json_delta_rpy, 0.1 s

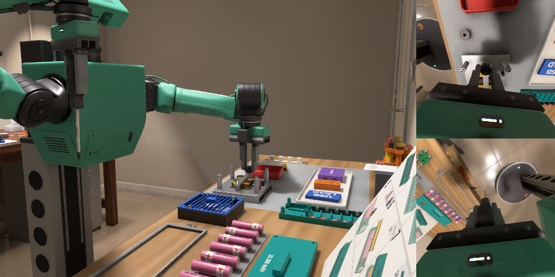R 333 -327 304, -1 0 -100, -95 32 1, 29. L 535 122 68, 0 0 -100, 99 -15 0, 24. Base. Camera 877 -852 309, -43 89 -15, 90 44 -1

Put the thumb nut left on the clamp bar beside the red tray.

{"right": {"grip": 0.00}, "left": {"position": {"x": -0.4, "y": 0.0, "z": 0.3}, "grip": 0.00}}
